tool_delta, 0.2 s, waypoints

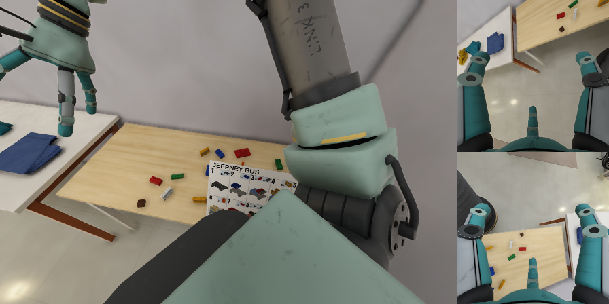R -340 178 261, -44 77 -46, -74 -2 67, 142, tips 0 -82 147, 71 41 147, -71 41 147. L -561 267 -132, -16 66 73, 99 12 11, 142, tips 0 82 147, 71 -41 147, -71 -41 147. Base. Head -40 49. Camera 763, 0 76 65, 100 0 0

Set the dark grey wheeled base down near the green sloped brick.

R500500500500500500500 L500500500500500500500 B500500500 E499500
